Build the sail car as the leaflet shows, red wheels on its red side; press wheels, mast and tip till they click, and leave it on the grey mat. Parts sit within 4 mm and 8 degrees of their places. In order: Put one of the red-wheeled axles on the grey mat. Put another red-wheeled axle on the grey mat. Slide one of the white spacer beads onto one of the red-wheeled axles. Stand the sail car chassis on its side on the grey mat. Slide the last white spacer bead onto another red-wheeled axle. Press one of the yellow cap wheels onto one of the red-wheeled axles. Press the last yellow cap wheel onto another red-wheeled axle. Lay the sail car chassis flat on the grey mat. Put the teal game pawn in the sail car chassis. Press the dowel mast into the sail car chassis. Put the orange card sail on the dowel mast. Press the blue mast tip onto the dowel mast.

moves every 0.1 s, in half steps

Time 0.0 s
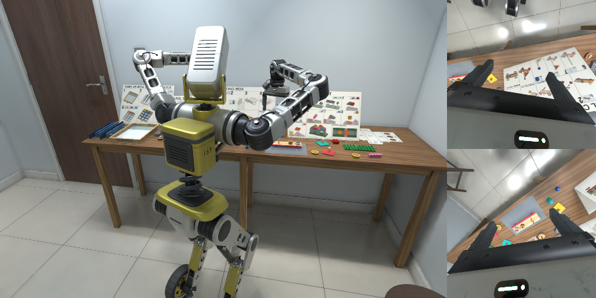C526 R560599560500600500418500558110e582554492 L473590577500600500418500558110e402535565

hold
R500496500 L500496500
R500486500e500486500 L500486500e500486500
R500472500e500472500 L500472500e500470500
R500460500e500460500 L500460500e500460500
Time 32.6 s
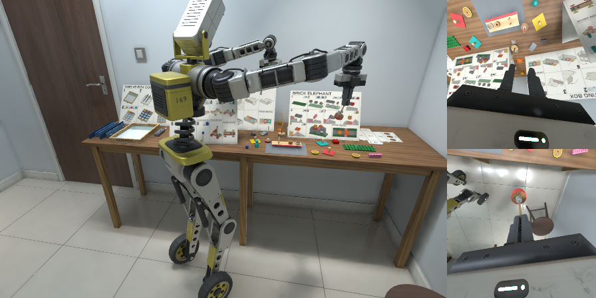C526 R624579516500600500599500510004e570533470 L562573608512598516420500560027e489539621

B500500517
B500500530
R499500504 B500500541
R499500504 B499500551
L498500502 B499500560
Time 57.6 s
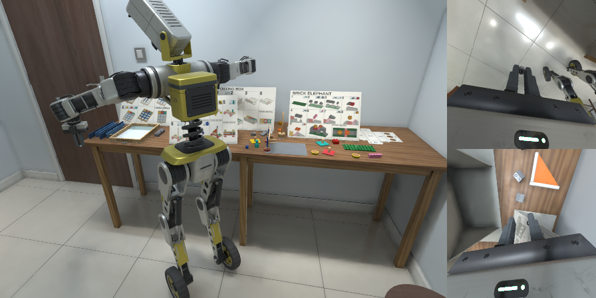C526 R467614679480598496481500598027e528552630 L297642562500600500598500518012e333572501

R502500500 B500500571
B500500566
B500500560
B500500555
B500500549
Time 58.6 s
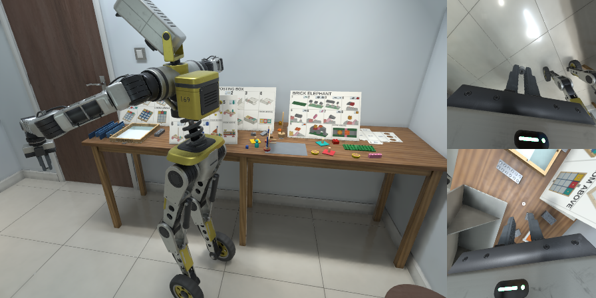C526 R409614673482598489447500585027e484552649 L293642502500600500585500552012e349572459

L500500502
hold
hold
L500500500
hold
hold
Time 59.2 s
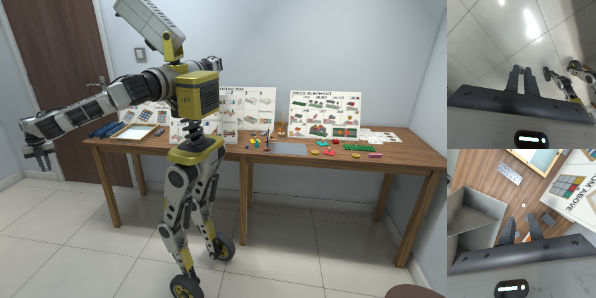C526 R408614673482598489446500584027e483552649 L293642502500600500585500553012e349572458

R498538500503492494500 L500500500
R496578497508484491500
R494602497510478488500
R494606499512478488500
R494606497512478488500
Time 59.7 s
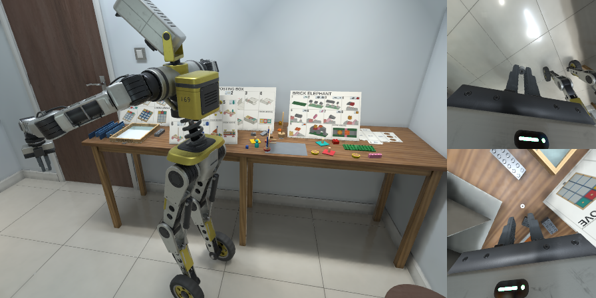C526 R407634672492599494435499576027e476557649 L293642502500600500585500553012e349572458

R494598497510478488500
R496576499508484489500
R498550500505490493500
R500524500
R500508500502498500500
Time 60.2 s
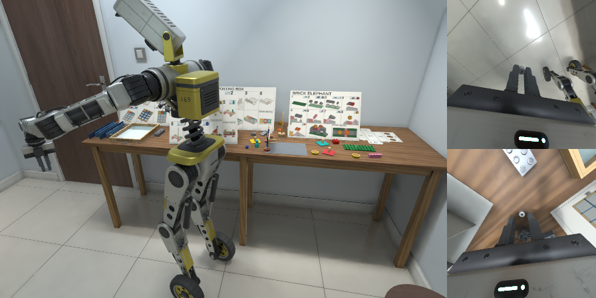C526 R407652672500600500426501567027e466564648 L293642502500600500585500553012e349572458

hold
hold
hold
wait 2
R504520503
R505542505
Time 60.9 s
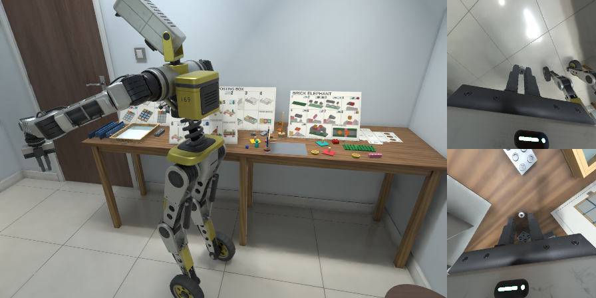C526 R407655672500600500425500567027e466565648 L293642502500600500585500553012e349572458

R504546503
R502536502
R500520500
hold
hold
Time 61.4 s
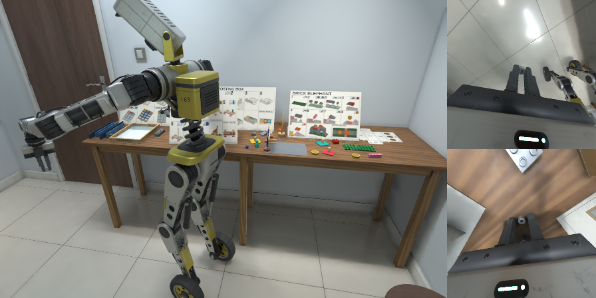C526 R407661673500600500425500566027e464569647 L293642502500600500585500553012e349572458

R500500500500500500473
hold
hold
hold
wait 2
R498464500 L533486510
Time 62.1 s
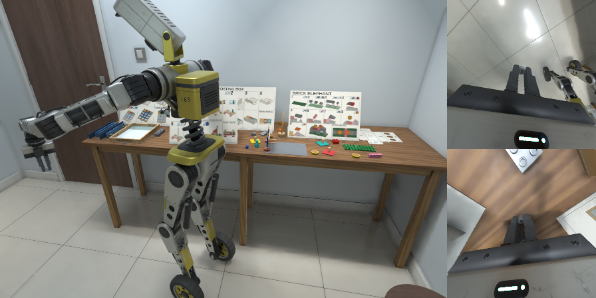C526 R407661672500600500425500566012e464569647 L294641502500600500585500553012e349572458

R493430495500496500500e518458512 L567472521
R480416478500490500500 L589464527
R461424460500482500500 L596462528
R443440447500476500500 L598460530
R435454435500472500500 L600460531
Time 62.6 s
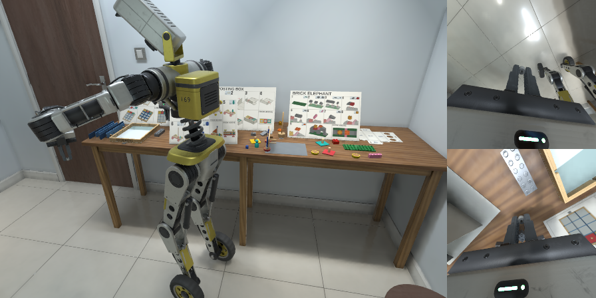C526 R397641663499600500416499554012e465560649 L318631510499600500585501553012e352570447

R432464428500468500500 L600460531
R435466425498466500500 L598460530
R446466419498466500500 L596460530
R459466413500466500500 L590464529
R477468406500466500500 L571472521
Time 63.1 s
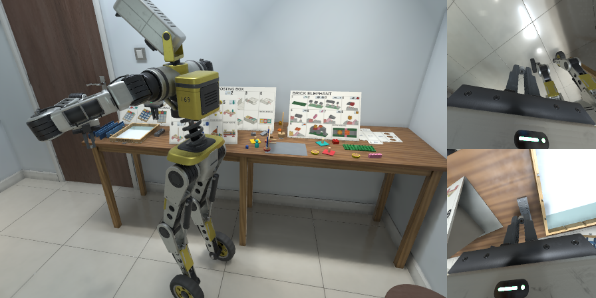C526 R383631641499600500403499525012e454558647 L343621518500600500585500553012e353568446

R494470403500466500500 L546482515
R508472400500466500500e488486498 L523492508
R516472401500468500500e488484498
R523474400498468500500e488486498 L500500500
R522476402498470500500
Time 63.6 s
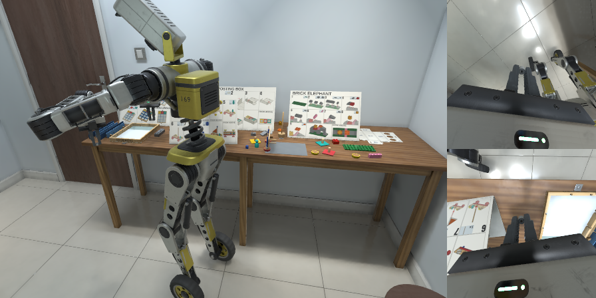C526 R387624613499600500400499494012e450554646 L348619519500600500585500553012e352569447

R522476404498470498500
R518476412500472498500
R514482434500478500500
R510490457498486500500
R506496479498494500500 L500500500
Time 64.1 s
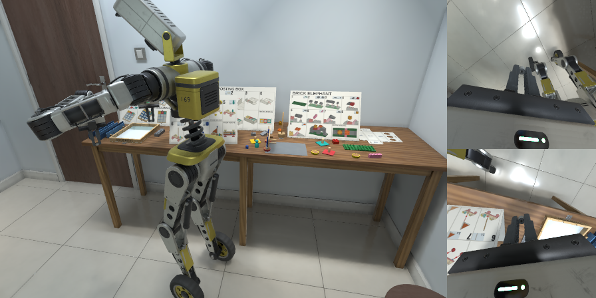C526 R391619595500600500403500474012e444553644 L348619519500600500585500553012e352569447

R501498492
hold
hold
B499500499
B494500493
B485500481
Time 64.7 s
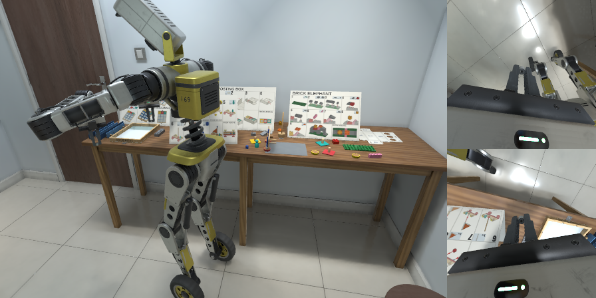C526 R392619595500600500403500475012e445553644 L348619520500600500585500552012e352569448

B474501468
R504498501 B464502456
L502498500 B456502445
B449503436
R502500500 B444503430
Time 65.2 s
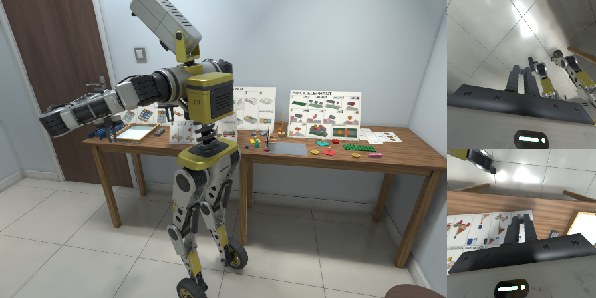C526 R419619594500600500401500490012e484553632 L364619526500600500592500538012e357569456

B441504426
R502500498 L500500500 B440504425
B442504427
L500500500 B445504431
B450504437
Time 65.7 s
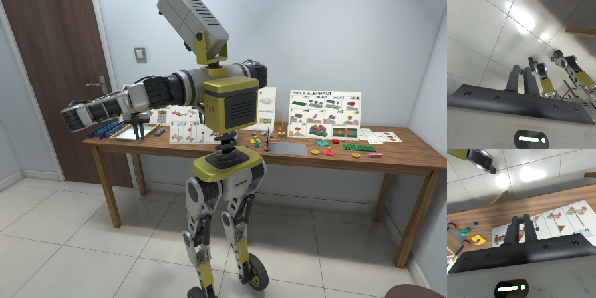C526 R470619580499600500402499520012e539553600 L397619532500600500600500509012e369569466

B457503445
B465501455
B474500468
R498500502 L498502500 B485500481
R496500501 B495500492
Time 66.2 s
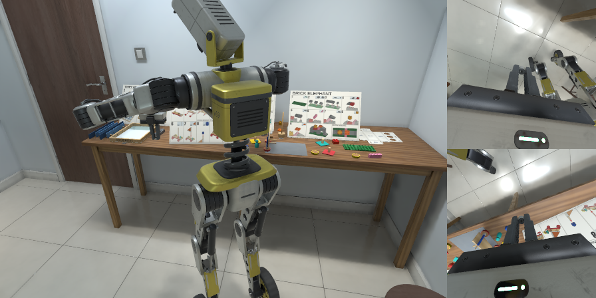C526 R494619567499600500406499535012e564553577 L414619530500600500600500494012e376569470

L496502499 B502500493
R498502502 B505500485
B507500472
R502500500 L502500502 B509500462
B511500453
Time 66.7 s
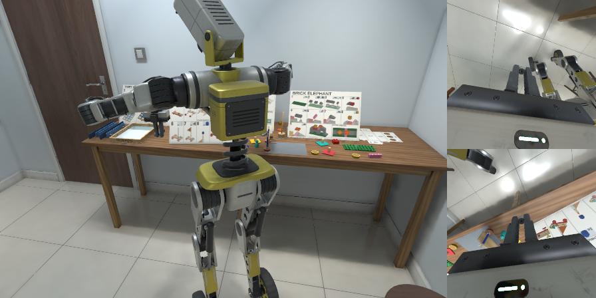C526 R500619570500600500409500542012e571553574 L417619540500600500599500486012e375569482

L502500502 B513499445
B515499437
R502500500 B517499431
B518499427
B518498424
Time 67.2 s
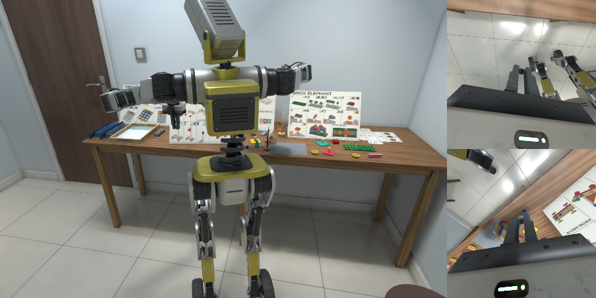C526 R521619576500600500422500563012e592553562 L434619566500600500593500462012e379569521

B519498422
B519499421
B519499422
L500500500 B518499424
B517499429
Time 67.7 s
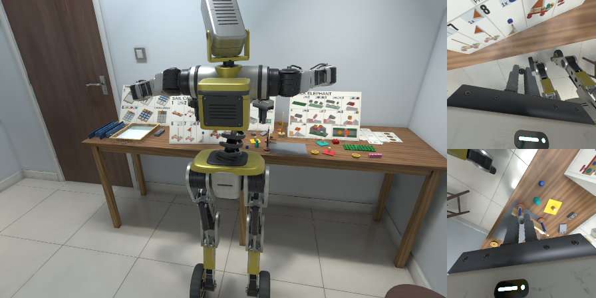C526 R549619575500600500444500583012e612553542 L463619592500600500578500437012e397569564

B516499434
B514499441
B512499448
B511499457
L498500500 B509500467
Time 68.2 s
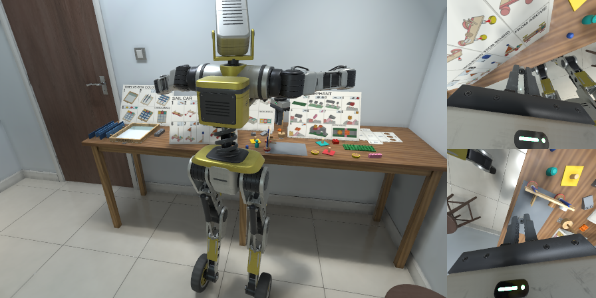C526 R568619570500600500463500593012e623553524 L488619604500600500562500422012e417569592

B506500477
R498500500 B503500487
R498500500
R498500502 L498500500
hold
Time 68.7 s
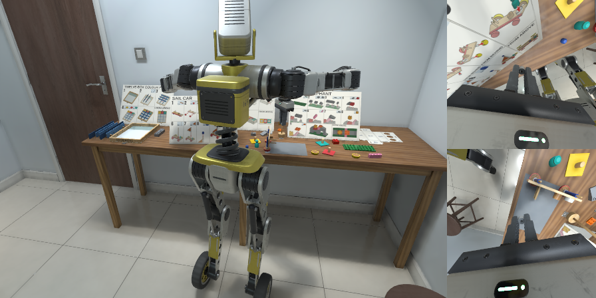C526 R572619569500600500467500594012e624553520 L493619607500600500559500419012e422569597

hold
hold
R472512517500514500500
R443524534500528500500
R427530541500534500500
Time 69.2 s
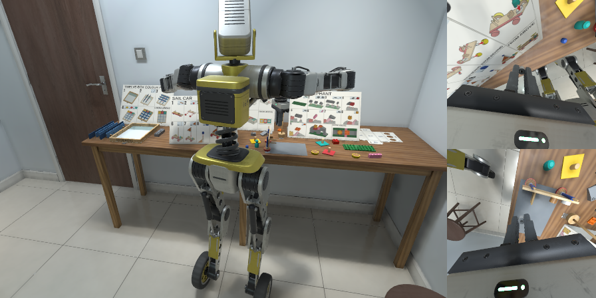C526 R566622572500600500477500597012e621555527 L493619606500600500559500419012e422569597

R432532540500534500500
R454534526500522500500
R479532512502510500500
R495520503
R500508500
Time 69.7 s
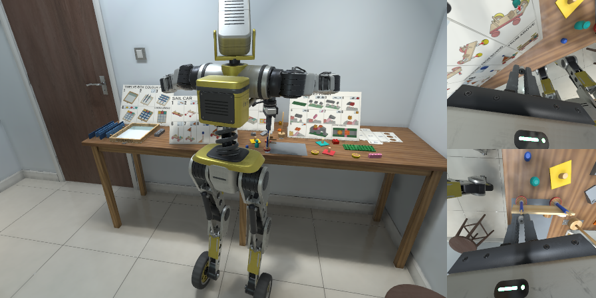C526 R555629578500600500495500600012e612561536 L493619607500600500559500419012e422569597

hold
hold
hold
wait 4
R500514500
R502526500
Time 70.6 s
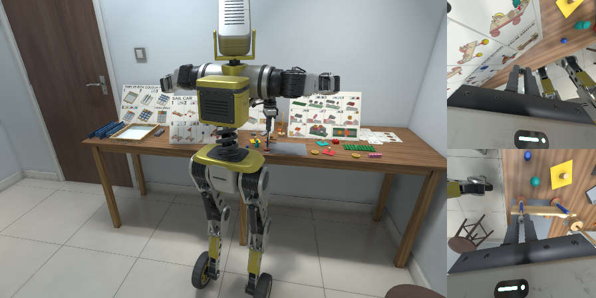C526 R555632578500600500494500600012e612562536 L493619606500600500559500419012e422569597

R502526498
R500516500
R498512500
R498512500
hold
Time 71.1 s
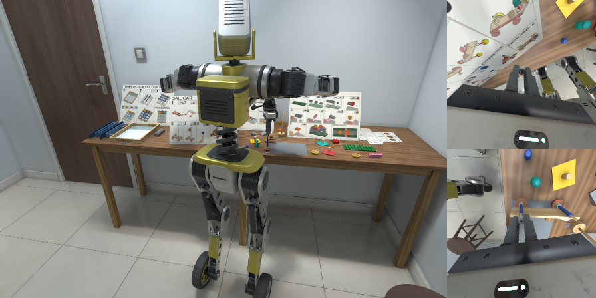C526 R555635578500600501494499600012e612564536 L493619606500600500559500419012e422568597

hold
hold
R502496498
R502482498
R500472502
R498474502
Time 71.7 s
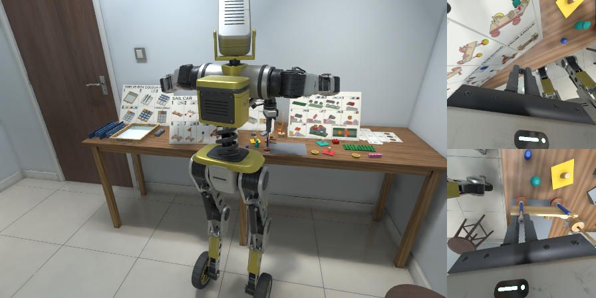C526 R555631578500600500494499600012e612562536 L493619607500600500559500419012e422569597

R498486500
hold
R500500500
hold
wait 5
R500514500
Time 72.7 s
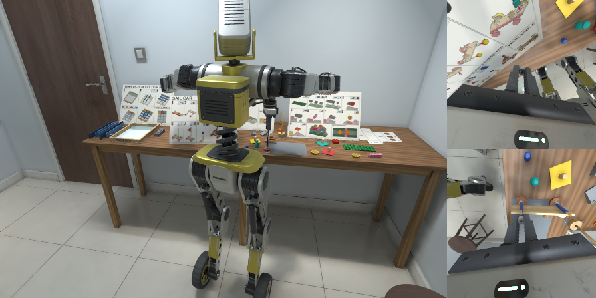C526 R555630578500600500494500600012e612561536 L493619607500600500559500419012e422569597

R500526500
R500526500
R500518500
R498512500
R498510500
